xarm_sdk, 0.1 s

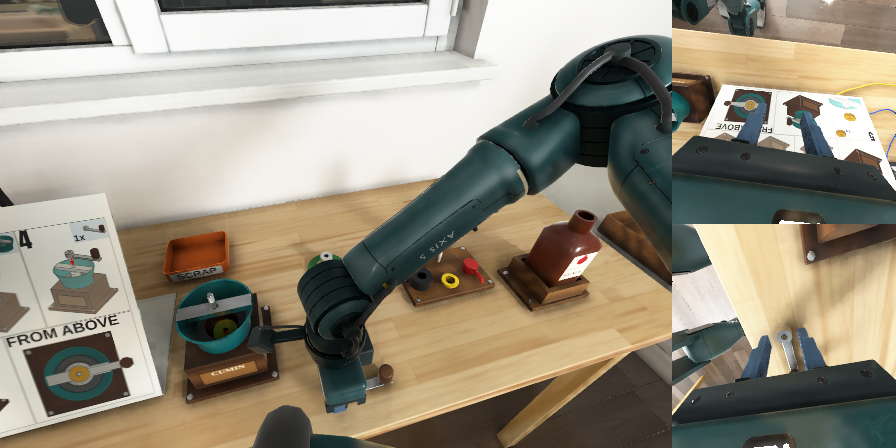R 299 -36 30, -1 0 -100, 99 11 -1, 38. L 283 386 209, 0 0 -100, 0 100 0, 48. Base. Head -8 41. Camera 113 -12 500, 75 -10 -66, -14 -99 0
right.set_servo_cartesian([299.1, -35.9, 29.6, -179.7, 0.0, 96.2])
right.set_gripper_position(297)
left.set_servo_cartesian([282.5, 386.4, 209.1, 179.9, 0.2, 180.0])
left.set_gripper_position(371)
base.move(0.0, 0.0, 0.0)
head.move(-7.9, 41.0)

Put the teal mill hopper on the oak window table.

right.set_servo_cartesian([301.6, -32.2, 69.6, -179.7, 0.1, 96.3])
right.set_gripper_position(340)
left.set_servo_cartesian([282.4, 386.4, 209.1, 179.9, 0.1, 180.0])
base.move(-0.1, -0.1, 0.0)
